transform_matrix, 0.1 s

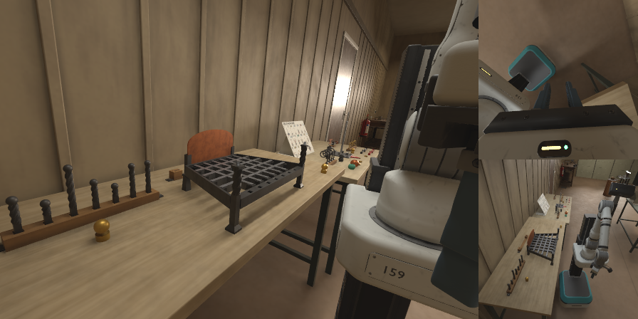R 394 -60 240, 0 0 -100, 80 -60 0, 30. Base. Camera 566 -141 329, -86 -43 -26, -46 88 7
matrix: 0.597 0.802 0.000 0.394 0.802 -0.597 -0.001 -0.060 -0.001 0.000 -1.000 0.240; gripper: 0.030
base: 0.000 0.000 0.000

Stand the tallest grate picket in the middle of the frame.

matrix: 0.597 0.802 0.001 0.393 0.802 -0.597 0.000 -0.060 0.000 0.001 -1.000 0.240
base: 0.029 0.000 -0.011
